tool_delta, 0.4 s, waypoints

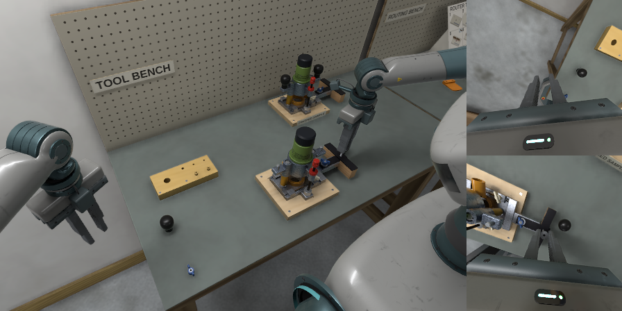R 360 673 703, 0 100 0, 73 0 69, 20. L -302 590 346, 0 100 0, 52 0 85, 26. Base. Camera 761, 0 71 70, 100 0 0

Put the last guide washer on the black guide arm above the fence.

R500500508500500500480 L500500500 B500500500
